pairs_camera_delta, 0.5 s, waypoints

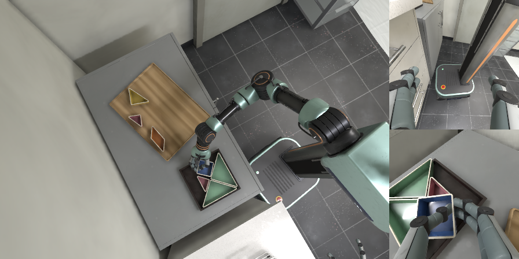R 15 185 1295, -13 73 67, -97 -24 8, 0, tips 0 -8 145, 12 5 146, -12 7 146. L 708 567 1267, -34 -68 65, 87 -48 -5, 126, tips 0 75 145, 12 -74 147, -12 -74 147. Base. Camera 1393, 0 -17 -99

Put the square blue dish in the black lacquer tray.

R: position x=-1 y=+2 z=+6 rotation rx=-0.7 ry=+5.0 rz=+2.3 thumb thumb_x=+0 thumb_y=+29 thumb_z=-19 index index_x=+0 index_y=-23 index_z=-13 middle middle_x=+0 middle_y=-24 middle_z=-13 | L: position x=+0 y=+0 z=+0 | base forward=+0 left=+0 turn_left=+0.0
